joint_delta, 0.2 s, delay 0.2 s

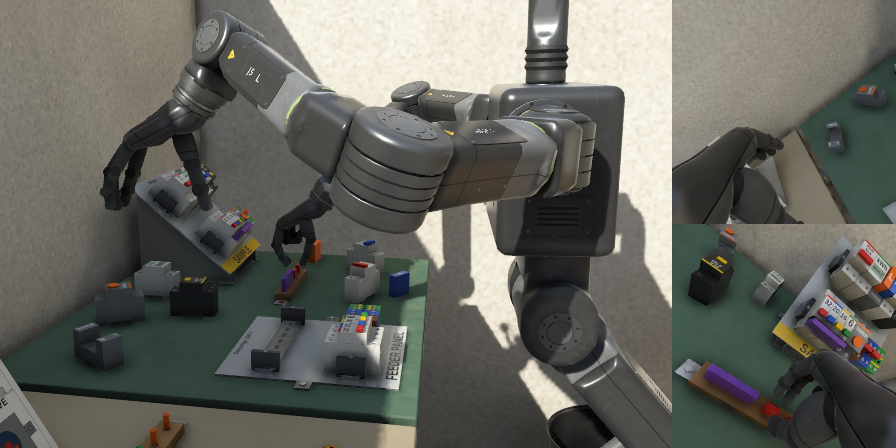R joints 99 53 -120 119 41 -59 87, 464 -217 56, 0 -1 -100, 100 -3 0, 20, tips 15 29 124, 24 64 126, 6 64 125, -10 40 66, -22 39 60. L joints 93 59 -69 103 70 -84 41, 524 295 284, 0 0 -100, -100 0 0, 96, tips 15 12 123, 21 -106 124, 4 -106 125, -13 -107 122, -28 -104 102. Torso joints 296. Base. Camera 159 1099 458, 16 -96 -23, -99 -16 1

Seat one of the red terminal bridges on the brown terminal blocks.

R497500501499497504500501t500500500i500500500m500500500r500500500l500500500
